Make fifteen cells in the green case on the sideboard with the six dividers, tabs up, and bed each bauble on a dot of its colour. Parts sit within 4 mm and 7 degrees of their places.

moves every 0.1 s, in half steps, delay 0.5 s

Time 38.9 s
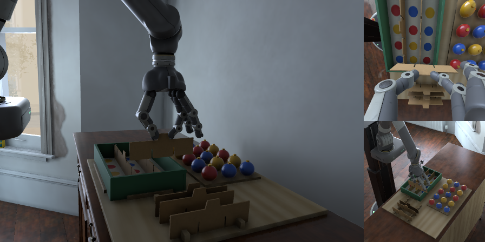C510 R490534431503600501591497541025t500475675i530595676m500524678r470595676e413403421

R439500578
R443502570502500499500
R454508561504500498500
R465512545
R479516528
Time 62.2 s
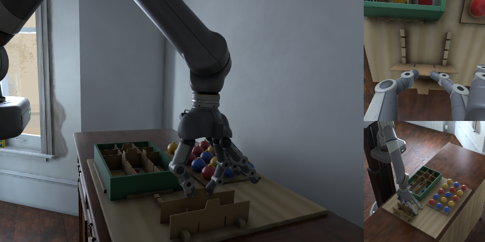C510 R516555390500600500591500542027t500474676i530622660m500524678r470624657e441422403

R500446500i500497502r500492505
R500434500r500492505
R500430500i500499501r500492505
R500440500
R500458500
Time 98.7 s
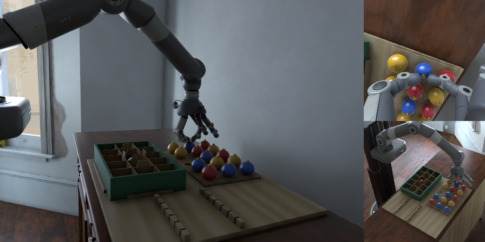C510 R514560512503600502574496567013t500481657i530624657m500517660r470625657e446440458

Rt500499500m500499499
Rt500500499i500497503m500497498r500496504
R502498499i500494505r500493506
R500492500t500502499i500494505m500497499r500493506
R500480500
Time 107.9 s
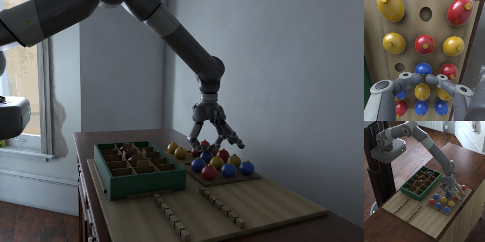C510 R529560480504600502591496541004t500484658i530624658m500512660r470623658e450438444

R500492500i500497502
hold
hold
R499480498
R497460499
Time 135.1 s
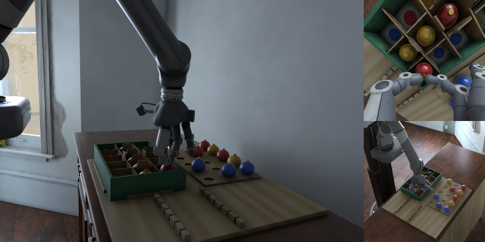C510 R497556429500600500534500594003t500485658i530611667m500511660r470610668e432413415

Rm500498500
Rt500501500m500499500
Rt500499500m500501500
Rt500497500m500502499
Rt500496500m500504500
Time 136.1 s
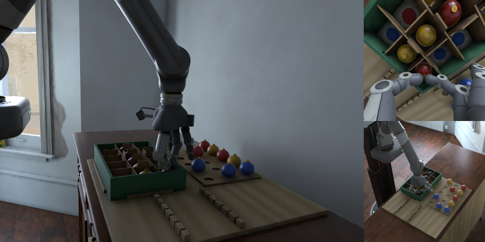C510 R497558429500600500534500594004t500484658i530611667m500512660r470610668e433414415

R500490500i500503497r500504497
R499478498i500503497
R502466499
R514456507500496500500i500503497
R532452515498492501500i500503497
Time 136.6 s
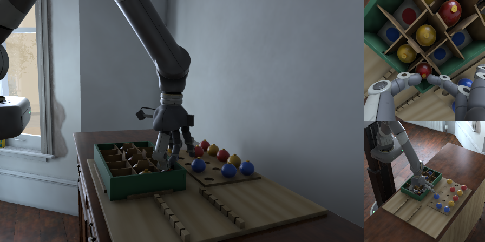C510 R497558429500600500534500594012t500481658i530621660m500517660r470622660e433414415

R560466525498490501500i500503497
R582484535500486500500
R592496539500484500500i500506494
R596500542500484500500
R594500543500486500500
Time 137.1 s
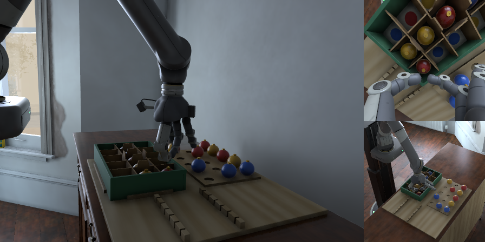C510 R498551430500600500533499595012t500481658i530619662m500517660r470625657e430411415

R593500541502486499500
R594500538501484497500
R594500538499484498500
R590504538499486498500
R583508537501486497500
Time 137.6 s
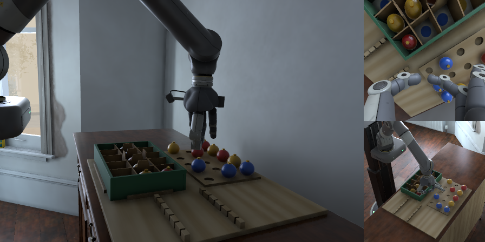C510 R522546440499600500518500598012t500481658i530618662m500517660r470625657e445424419

R568512528501488497500
R553516523501490497500
R535520516
R518522507499496498500
R509512501
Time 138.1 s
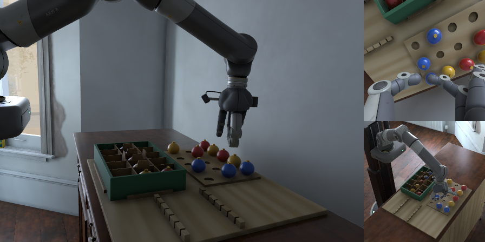C510 R546546450499600500505500600012t500481658i530619662m500517660r470625657e457442425

hold
hold
R498500501
hold
R500502500
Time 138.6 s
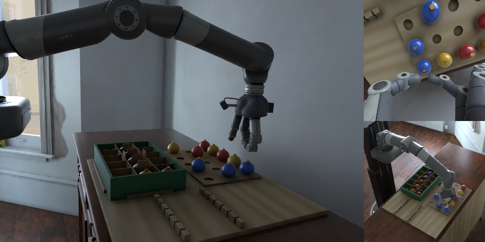C510 R558551456499600500497500600012t500481658i530619662m500517660r470625657e465461431

R500514500
R500530500
R500536500
R500530500
R500522500
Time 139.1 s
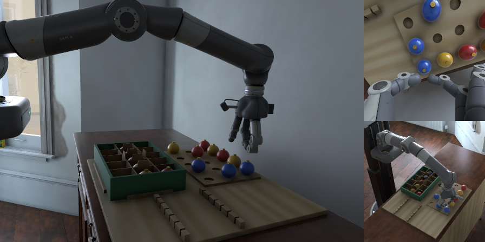C510 R559551456500600500497500600012t500481658i530619662m500517660r470625657e466461431

R501514502
R501506502
hold
Rt500503500m500497500
Rt500505500m500495500
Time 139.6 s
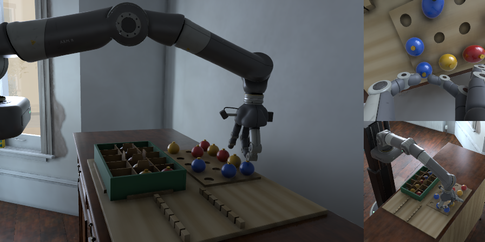C510 R559558456500600500497500600012t500481658i530619662m500517660r470625657e466464431

Rt500505500m500495500
Rt500504500m500495500
Rt500501500m500498500
Rt500500499i500505496m500497498r500499501
Ri500502498r500496504
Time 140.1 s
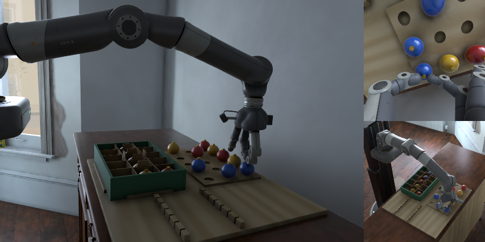C510 R559560456500600500497500600010t500482658i530619662m500516660r470625657e467465431

R500496500t500502499i500499500m500496498r500494505
R500488500i500498502m500497499r500494505
R499476498r500495504
R500466500i500502498r500495504
R500474500
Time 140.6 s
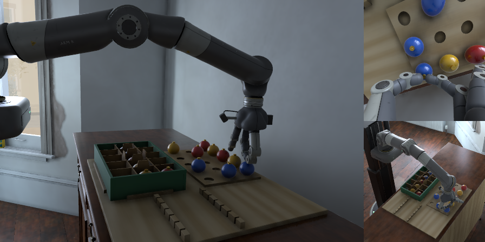C510 R559560456500600500497500600004t500485658i530620661m500512660r470624657e467465431

Ri500501499r500497502
hold
hold
R497478499r500497501
R493458499
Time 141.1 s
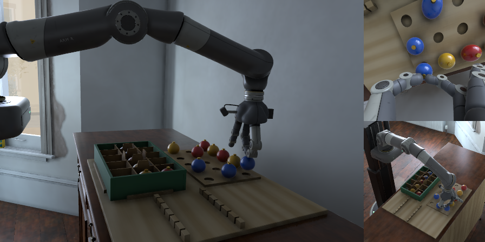C510 R559554456500600500497500600003t500485658i530614666m500511660r470615665e466462431

R476442495
R456444493500498500500
R437454490
R422474485
R411486483501498502500
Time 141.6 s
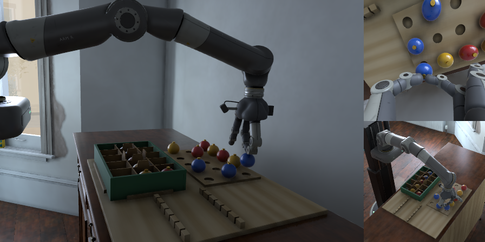C510 R559551456500600500497500600003t500485658i530613667m500511660r470612667e466461431

R402494483e443420468
R397498483
R396500481499498503500
R397500483
R397500483501498502500
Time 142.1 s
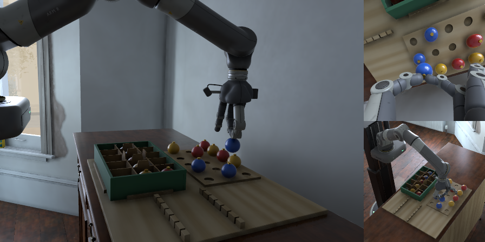C510 R542540453501600500496500600003t500485658i530613667m500511660r470611667e455438426

R398502480
R399504482499498503500
R414516486499498503500
R435538490
R460552493
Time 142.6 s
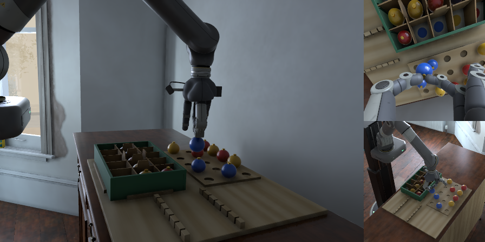C510 R511540447501600500493500600003t500485658i530613667m500511660r470611667e434415419

R485556495
R497552499
R500544500
R500532500
R500520500
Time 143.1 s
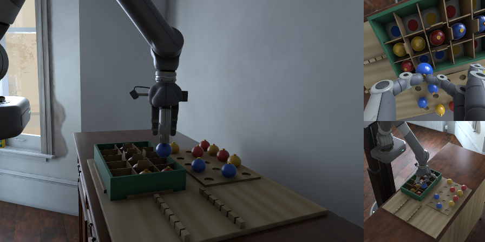C510 R491546444501600500493500600003t500485658i530613667m500511660r470611667e424408417

R498510501
R498504501
hold
hold
Rt500502498i500505496m500498499r500500501
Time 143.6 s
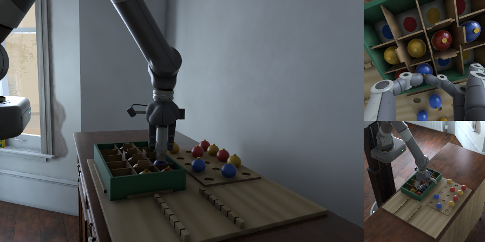C510 R490558444500600500493500600003t500485658i530613667m500511660r470611667e431412418

Rt500501499i500502499m500499499
Rt500499500i500500501m500501500r500499500
Rt500498500m500502500r500499500
Rt500496500m500503500
Rt500496500i500505496m500505500r500507495
Ri500508494r500510494
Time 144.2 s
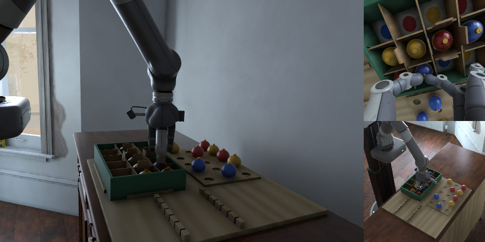C510 R490559444500600500493500600003t500485658i530613667m500511660r470611667e432413418

Ri500509492r500509494
Ri500506495r500508494
R500496500i500505495
R500494500i500504497r500505496
R500484500r500503497
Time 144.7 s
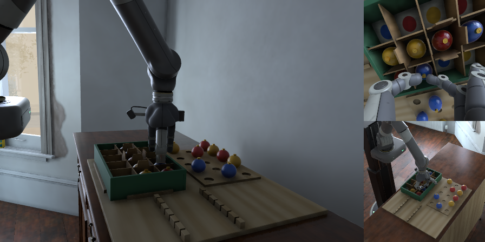C510 R490558444500600500493500600009t500482658i530613666m500514660r470611667e432413418

R502470499
R510458504
R522450510
R545458520
R572478532
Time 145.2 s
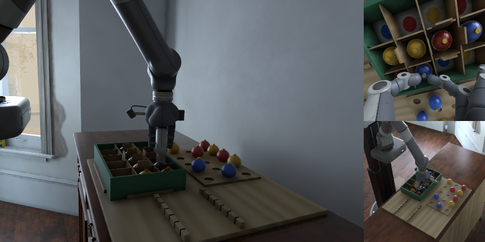C510 R490557444500600500493500600013t500481658i530624658m500517660r470623658e431412418

R586494540
R586502540
R575508534
R559516527
R540522518
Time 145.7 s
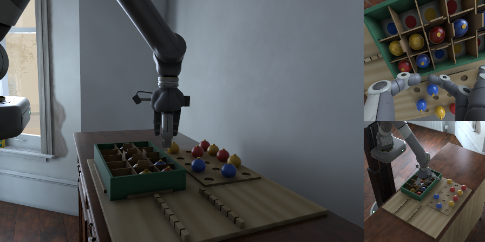C510 R495547446500600500493500600013t500481658i530625657m500517660r470624657e428410418

R524524510
R508516503
hold
hold
R500500500
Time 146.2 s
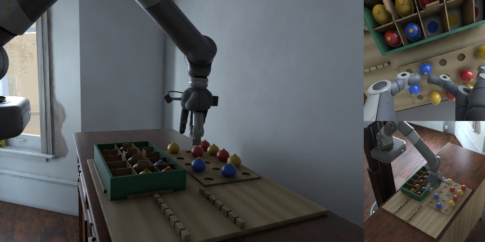C510 R518548456499600500493500600013t500481658i530625657m500517660r470624657e444424424

hold
R500510500
R500526500
R500536500
R500532500
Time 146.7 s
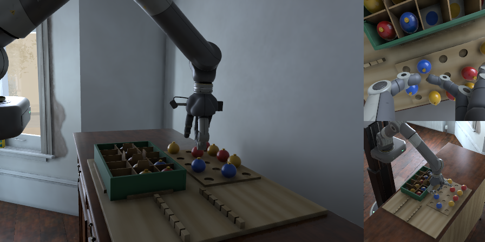C510 R519551457500600500493500600013t500481658i530625657m500517660r470624657e445426424

R500524500
R500516500
R500508500
R500502500
hold
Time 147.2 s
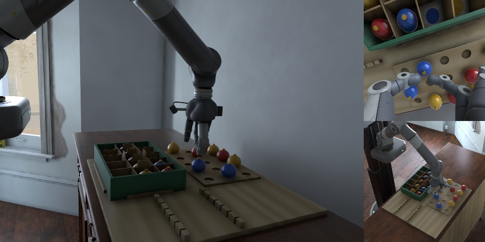C510 R520557457500600500493500600013t500481658i530625657m500517660r470624657e448429425

Rt500505500m500495500
hold
Rt500505500m500495500
Rt500504500m500495500
Rt500499500m500499500
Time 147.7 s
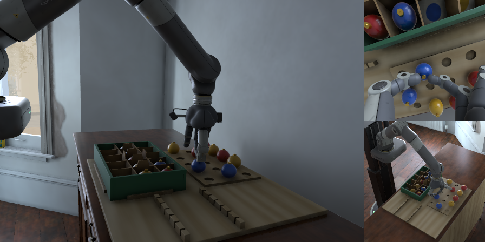C510 R520560457500600500492500600013t500481658i530625657m500517660r470624657e449430425

Rt500500499i500497502m500497498r500497503
Ri500495504r500493506
R500496500t500502499i500493506m500496498
R500486500i500493506m500497499
R500472500i500492506r500495504
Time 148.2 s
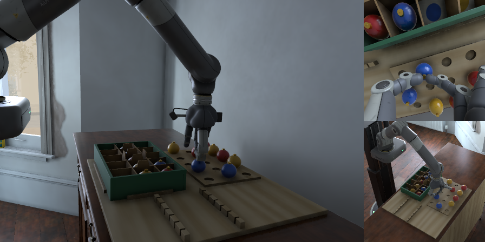C510 R520560457500600500493500600004t500485658i530625657m500512661r470624657e449430425

R500466500i500495503r500495504
R500480500i500497502
R500494500i500498501
hold
hold
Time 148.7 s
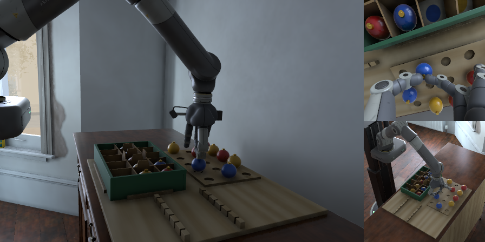C510 R520558457500600500493500600003t500484658i530617664m500511660r470618663e448429425

R498478501
R494456500
R474444500
R451442501
R425456501
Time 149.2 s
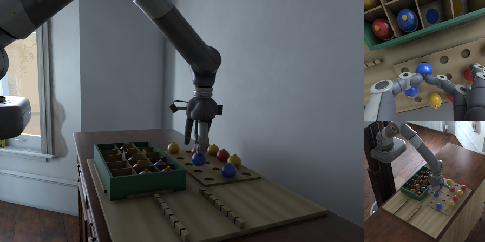C510 R520554457500600500493500600003t500485658i530611667m500511660r470613666e447427425

R405474501
R397490502
R399504503
R416524503
R438542502
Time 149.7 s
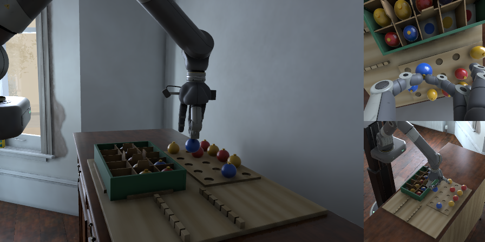C510 R512542458501600500492500600003t500485658i530611667m500511660r470613666e439419424

R466554501
R489558500
R500552500
R500540500
R500526500
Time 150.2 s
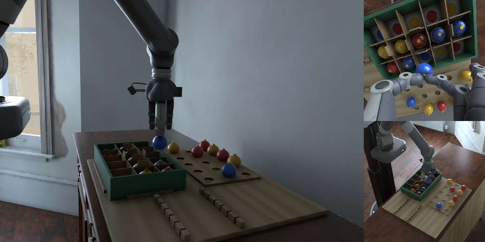C510 R485545458501600500493500600003t500485658i530611667m500511660r470613666e422407424

R500516500
R500508500
hold
hold
R500500500m500498500
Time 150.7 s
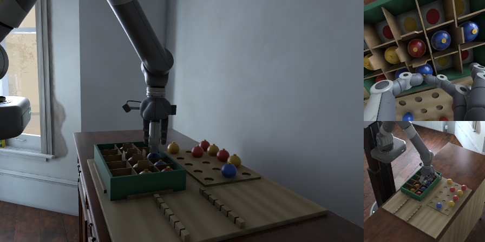C510 R483557458500600500493500600003t500485658i530611667m500511660r470613666e429411425

Rt500501500m500499500
R500500500t500499500m500501500
Rt500497500m500502499
Rt500496500m500504500
Ri500507496m500505500r500505496
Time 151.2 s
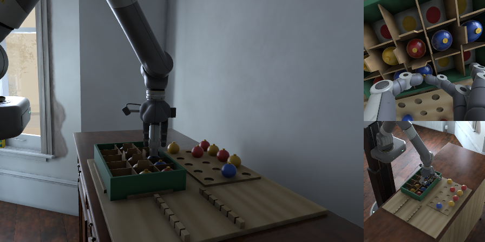C510 R483558458500600500493500600003t500485658i530611667m500511660r470613666e430412426

Ri500510493r500508493
Ri500510492r500509493
Rr500507494
R500496500i500505496
R500490500r500501499
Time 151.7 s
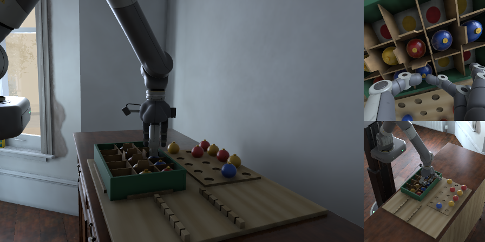C510 R483558458500600500493500600010t500482658i530613666m500514660r470614666e430412426

R500478500i500505496r500504496
R501464502i500504496
R514454512
R530452524500498500500r500505496
R553466543503498501500
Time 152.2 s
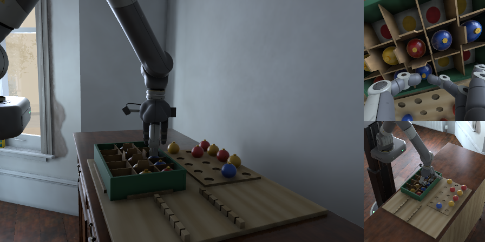C510 R483558458500600500492500600012t500481658i530620661m500517660r470621660e430412426

R571484559r500503497
R580496566
R581500568502498499500
R579500569
R580500566502498499500
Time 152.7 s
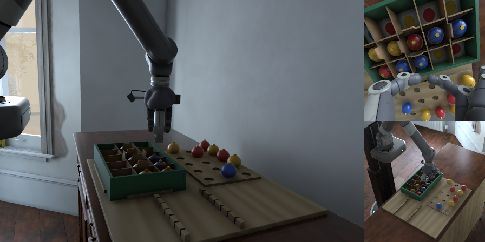C510 R490546464500600501492499600012t500481658i530624657m500517660r470624657e427410426

R583500567502498499500
R581502568504498498500
R577502565
R573506560503498497500
R560512551
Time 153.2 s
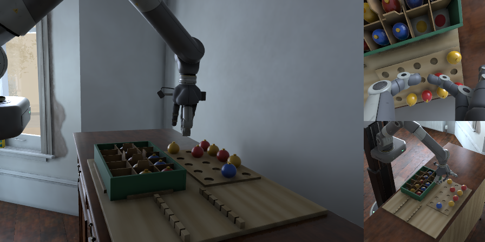C510 R512546483499600502490498600012t500481658i530624657m500517660r470625656e443425435

R547518539502498499500
R530520524
R516522513
R506514504
hold
